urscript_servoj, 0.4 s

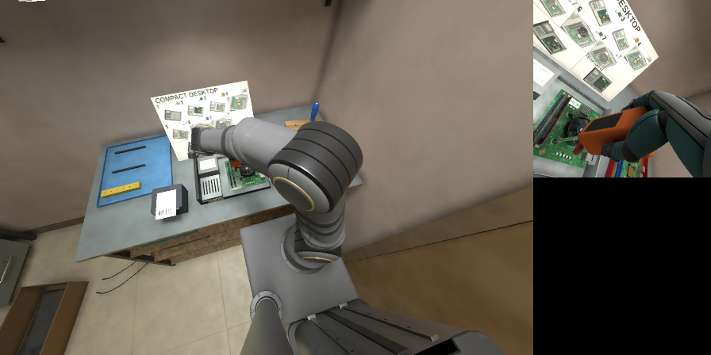R joints -67 8 -32 118 -44 49 80, 424 144 228, -6 -19 -98, 94 -34 1, 36, tips 13 13 105, 17 62 105, 4 62 105. Torso joints 589. Base. Camera 4 141 744, 48 -14 -86, -28 -96 0
servoj([-1.1662, 0.1418, -0.5538, 2.0654, -0.7720, 0.8611, 1.4027])
rq_move(141)
set_thumb([0.013, 0.013, 0.105])
set_index([0.017, 0.062, 0.105])
set_middle([0.004, 0.062, 0.105])
set_torso([0.589])
set_base([0.000, 0.000, 0.0000])

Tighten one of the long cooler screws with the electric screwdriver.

servoj([-1.1630, 0.1588, -0.5525, 2.0708, -0.7739, 0.8426, 1.4159])
rq_move(188)
set_thumb([0.015, 0.041, 0.098])
set_index([0.017, 0.044, 0.101])
set_middle([0.003, 0.053, 0.102])
